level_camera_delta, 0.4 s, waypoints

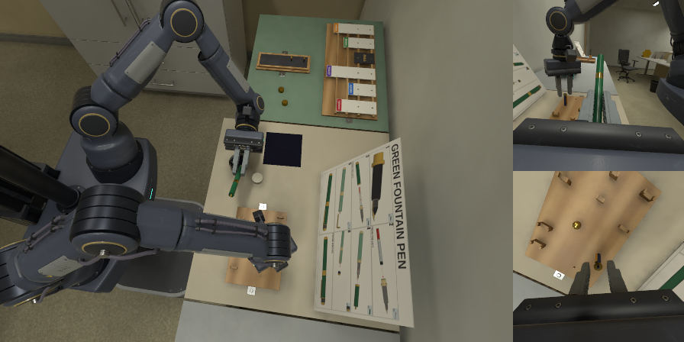R 12 828 106, 0 100 0, 88 0 48, 27. L -78 729 329, -13 -1 -99, -99 0 13, 13. Base. Camera 895, -4 91 41, 100 4 0

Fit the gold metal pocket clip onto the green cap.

R500499500500499500484 L500500500500500500495 B500500500
